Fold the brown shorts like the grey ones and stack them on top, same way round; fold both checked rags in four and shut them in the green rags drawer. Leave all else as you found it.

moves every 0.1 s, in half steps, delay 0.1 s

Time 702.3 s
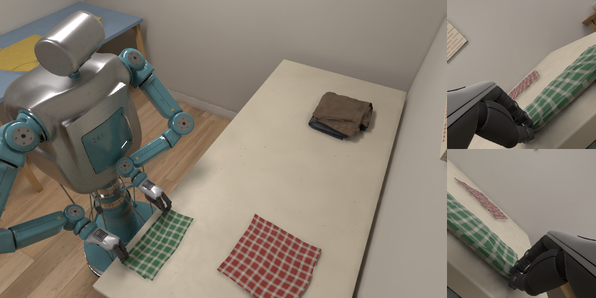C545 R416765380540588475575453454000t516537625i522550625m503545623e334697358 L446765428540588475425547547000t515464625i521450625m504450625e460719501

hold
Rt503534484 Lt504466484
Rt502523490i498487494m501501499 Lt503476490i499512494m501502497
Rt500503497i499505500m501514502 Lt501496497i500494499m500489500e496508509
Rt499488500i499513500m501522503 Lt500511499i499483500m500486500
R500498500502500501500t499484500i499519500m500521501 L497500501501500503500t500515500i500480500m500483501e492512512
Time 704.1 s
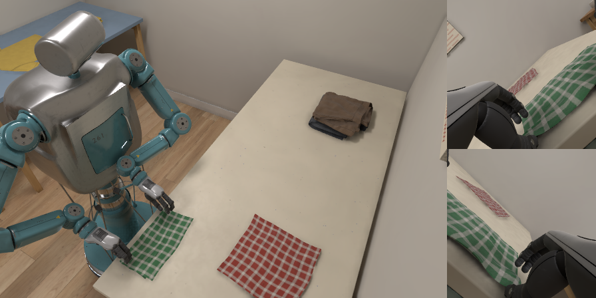C545 R415764380536590477577457453032t515523624i521570625m504570625e333696358 L445764429536590477423543548032t515476624i521430625m504430625e456724508

hold
hold
R502494501501500503500 L501492498501500503500
R503488499502500505500 L503486499502500505500
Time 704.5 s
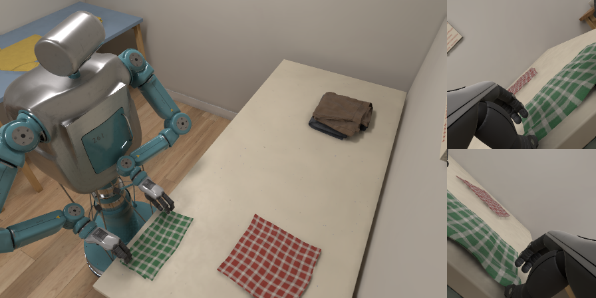C545 R415764381535591478577458452032t515523624i521570625m504570625e333695357 L445764429535591478423541548032t515476624i521430625m504430625e456724507

R503480497504500506500 L505482498504500506500
R505476498506500507500 L505478498506500507500
R506474496507500510500 L504474495507500510500
R504472495506500511500 L504472495507500510500
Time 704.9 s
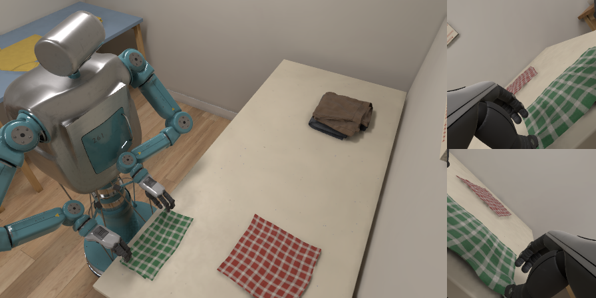C545 R416759380530594481579465451032t515523624i521570625m504570625e333692356 L446759428530594481421535550031t515476624i521430625m504430625e458723507

R503472497507500510500 L506472496507500510500
R505474498507500510500 L505474498507500510500
R505478498505500509500 L504478500505500509500e510488492
R503484499504500506500 L503484499504500506500
